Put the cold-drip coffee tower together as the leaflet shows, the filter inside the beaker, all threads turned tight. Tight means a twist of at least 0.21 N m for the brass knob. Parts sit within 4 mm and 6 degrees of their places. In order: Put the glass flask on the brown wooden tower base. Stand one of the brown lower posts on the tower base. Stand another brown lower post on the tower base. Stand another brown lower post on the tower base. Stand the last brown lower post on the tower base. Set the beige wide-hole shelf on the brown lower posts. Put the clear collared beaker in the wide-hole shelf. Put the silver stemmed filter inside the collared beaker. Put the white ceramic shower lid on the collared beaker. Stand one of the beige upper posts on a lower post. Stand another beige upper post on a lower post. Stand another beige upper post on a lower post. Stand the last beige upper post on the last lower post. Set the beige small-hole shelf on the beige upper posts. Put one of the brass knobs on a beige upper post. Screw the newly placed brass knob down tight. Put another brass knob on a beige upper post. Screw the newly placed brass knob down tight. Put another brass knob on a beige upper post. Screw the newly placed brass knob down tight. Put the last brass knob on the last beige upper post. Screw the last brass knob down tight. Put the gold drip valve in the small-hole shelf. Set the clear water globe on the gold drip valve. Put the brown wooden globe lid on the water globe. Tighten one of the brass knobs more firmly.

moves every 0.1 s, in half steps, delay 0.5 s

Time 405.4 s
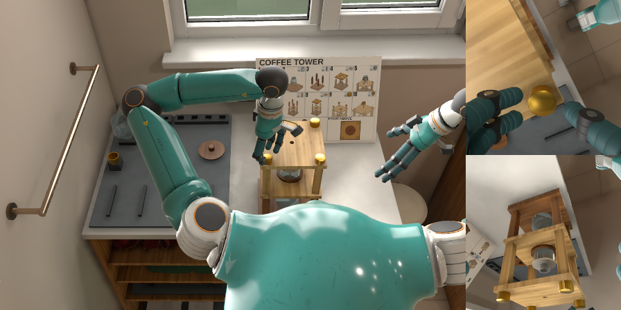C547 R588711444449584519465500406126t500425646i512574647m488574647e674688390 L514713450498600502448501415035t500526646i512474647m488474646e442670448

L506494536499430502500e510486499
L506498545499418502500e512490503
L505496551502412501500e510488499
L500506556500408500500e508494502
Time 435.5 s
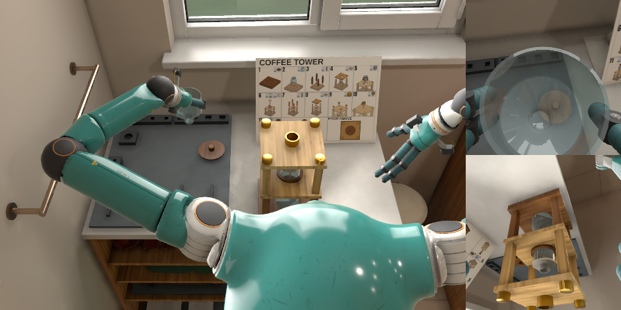C547 R588711444449584519465500406126t500425646i512574647m488574647e674688390 L458722507516576564597500475079t500549645i512452647m488452647e407673409

L583458446498534499500e510488518
L584454447501534498500e513486522
L584460445499532497500e516486524
L585464446499530497500
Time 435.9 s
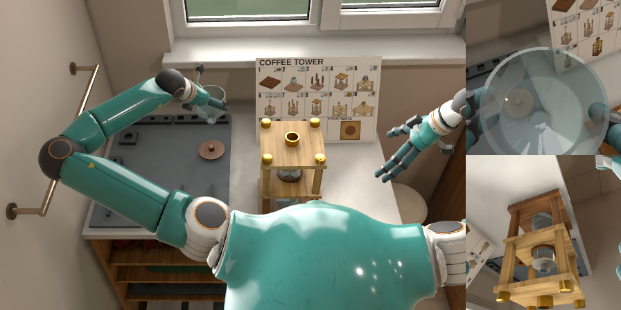C547 R588711444449584519465500406126t500425646i512574647m488574647e674688390 L476710496532575557587499451079t500549645i512452647m488452647e407670407

L590466446501530498500
L592476450501532498500
L593486453501532498500
L588494457499530497500e539488548
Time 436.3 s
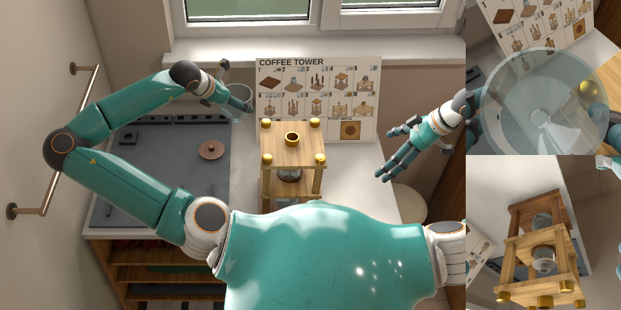C547 R588712444449584519465500406126t500425646i512574647m488574647e674688390 L495701484546575547573499432079t500549645i512452647m488452647e409667410

L570500467500524496500
L548502477501516498500
L524500486501508498500
hold
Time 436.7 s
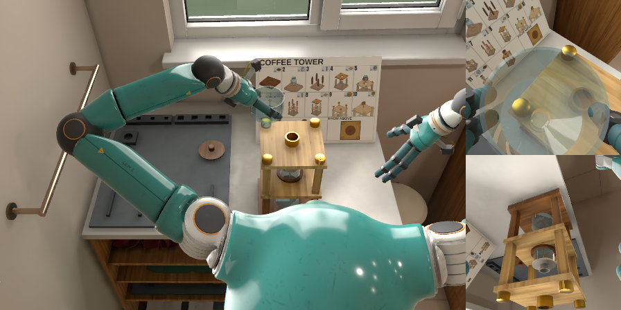C547 R588711444449584519465500406126t500425646i512574647m488574647e674688390 L515695473557574536555498417079t500549645i512452647m488452647e415664419

hold
hold
L498510503
L497522505498502499500
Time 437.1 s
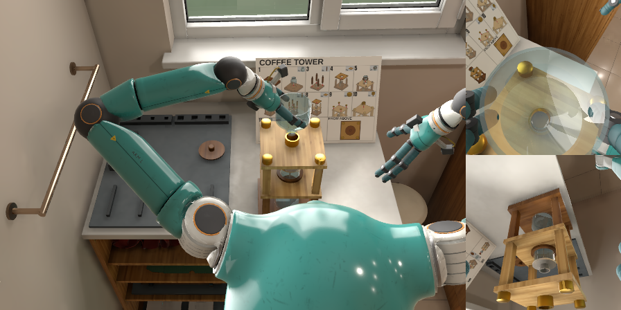C547 R588711444449584519465500406126t500425646i512574647m488574647e674688390 L529695466562574527541498409079t500549645i512452647m488452647e422662428

L496524502
L497518501
L500510500
hold
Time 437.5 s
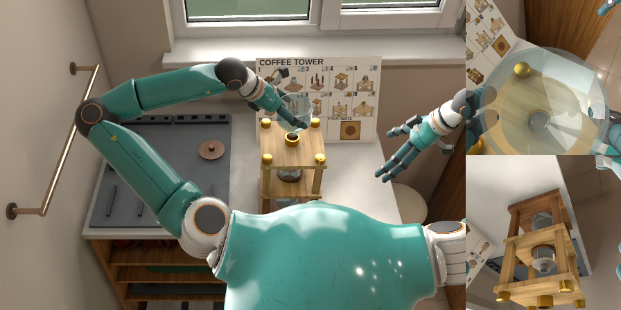C547 R588711444449584519465500406126t500425646i512574647m488574647e674688390 L529695466563573526541498409079t500549645i512452647m488452647e422663428

hold
hold
L500506500
L500512500
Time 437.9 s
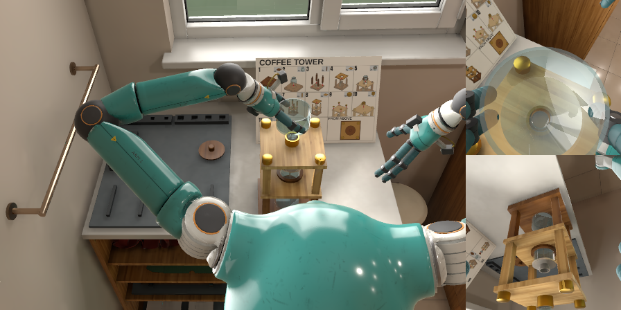C547 R588711444449584519465500406126t500425646i512574647m488574647e674688390 L529700467563573525540497408079t500549645i512452647m488452647e421665429

L500516500
L500514500
L498508499
hold
hold
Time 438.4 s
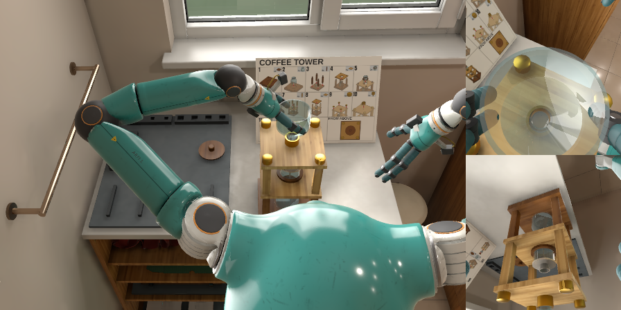C547 R588711444449584519465500406126t500425646i512574647m488574647e674688390 L529701467563573525540497408079t500549645i512452647m488452647e421665429

hold
Lt500488500i500510500m500510500
L500500500t500499500i500500501m500500501
Lt500501500i500498500m500498500
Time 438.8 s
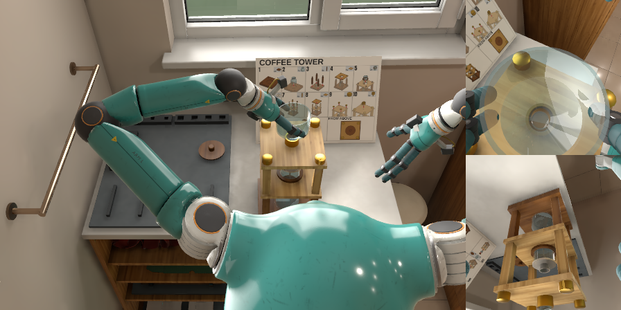C547 R588711444449584519465500406126t500425646i512574647m488574647e674688390 L529703466563573525540497408079t500549645i512452647m488452647e421666429

Lt500502500i500497500m500497500
Lt500504500i500497500m500497500
Lt500508500i500493500m500493500
Lt500508500i500495500
Lt500505500
Lt500501500
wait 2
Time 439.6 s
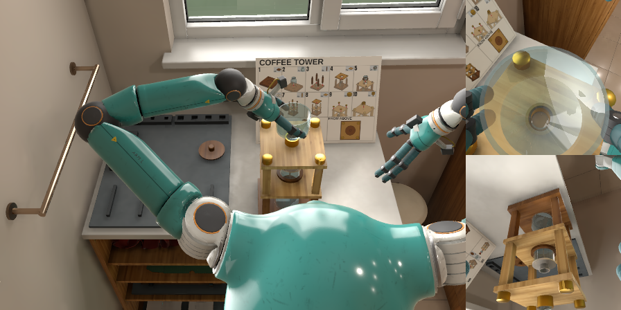C547 R588711444449584519465500406126t500425646i512574647m488574647e674688390 L529703466563573525540497409086t500552645i512448647m488449647e421666429

hold
L487484495
L474470489
L466462487
L466460487499498502500
L467464492496494502500
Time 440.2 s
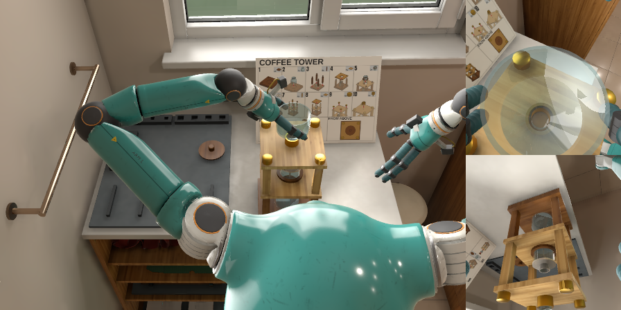C547 R588711444449584519465500406126t500425646i512574647m488574647e674688390 L529703466563573525540497408097t500558646i512444647m488443647e421666429

L470470499494492503500
L472476509490488506500e496486486
L468482523487484506500t500495500i500503500m500503500
L459490543484480507500t500487500i500511500m500511500
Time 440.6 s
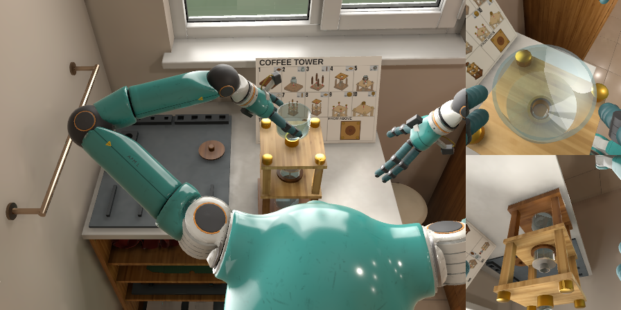C547 R588711444449584519465500406126t500425646i512574647m488574647e674688390 L524698465563573525540497409097t500558646i512444647m488443647e418665424

L449498558482476510500
L445512570481472512500i500511500m500511500
L445528577481472512500t500496500i500511500m500511500
L450546577481474512500t500497500i500511500m500511500
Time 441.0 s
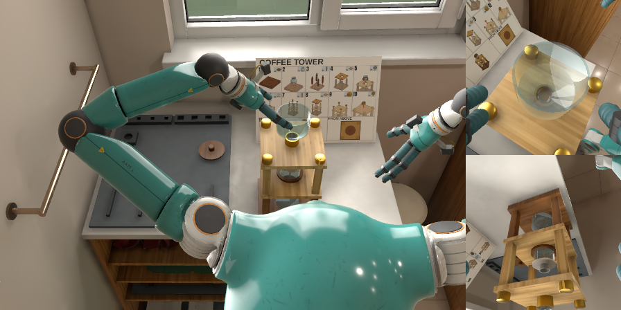C547 R588711444449584519465500406126t500425646i512574647m488574647e674688390 L517691464560576526546494411097t500558646i512444647m488443647e416663420

L454560575483474513500t500495500i500512500m500512500
L459570569484474511500t500493500i500512500m500512500
L463576562486474512500t500489500i500506500m500510500e519510527
L467582557486476512500t500488500i500506500m500506500
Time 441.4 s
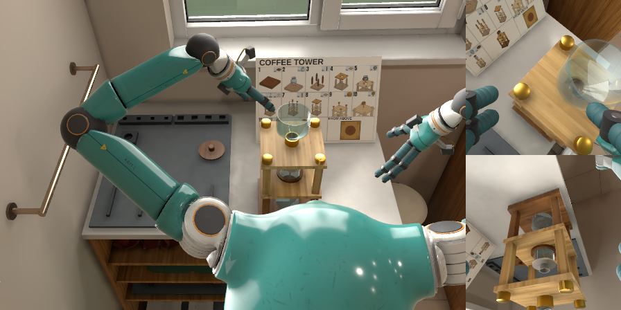C547 R588711444449584519465500406126t500425646i512574647m488574647e674688390 L506691476550583525562486422075t500546646i512454647m488454647e417662421

L469582556488478512500t500495500i500502500m500502500
L469588553488478512500t500495499i500508499m500507499
L470586552489478510500t500496500i500502500m500502500
L470588552489478510500t500493499i500505499m500505499
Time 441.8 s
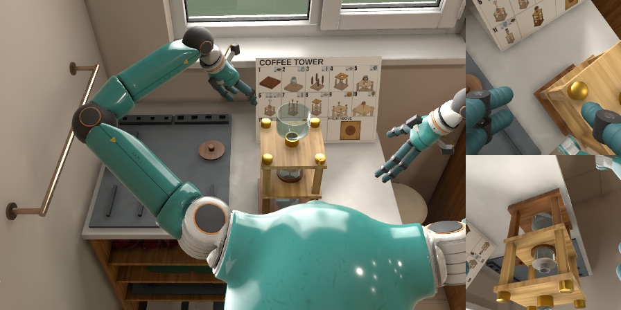C547 R588711444449584519465500406126t500425646i512574647m488574647e674688390 L496703491538590521577482438057t500541646i512467647m488467647e421666428

L469588553488480512500t500486497i500509498m500508498
L469586553488480512500t500499500i500499500m500498500
L467586552488478512500
L465586551490478513500i500494501
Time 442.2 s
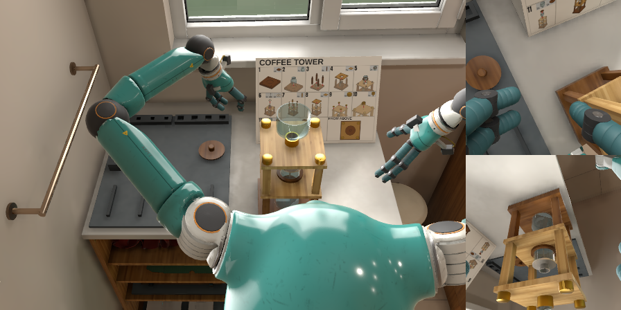C547 R588711444449584519465500406126t500425646i512574647m488574647e674688390 L488722503527595517587484454041t500532646i512473647m488473647e425670435

L464588549490478513500
L468588542490476513500
L474584533490476513500
L483568518493480512500
